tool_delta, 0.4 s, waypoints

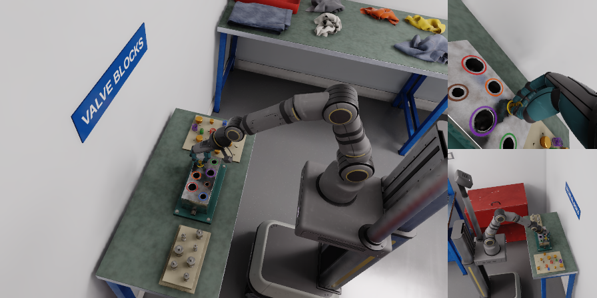R -5 914 656, 0 100 0, -99 0 14, 5, tips 13 30 104, 20 47 105, 5 49 105. Base. Camera 1018, 7 78 62, 100 -9 0

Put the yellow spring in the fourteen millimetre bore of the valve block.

R500500501500500500499t500499501i500501499m500500499 B500500500
